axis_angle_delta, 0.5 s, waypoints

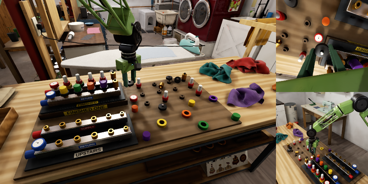R 878 -101 981, 1 1 -100, -84 54 0, 39. Base. Camera 302 -268 1367, 79 17 -59, 21 -98 0

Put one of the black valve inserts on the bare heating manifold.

position: -18.2 6.9 0.4; rotation: 0.81 0.59 0.07 0.7; gripper: 3.0
base: 0.0 0.0 0.0
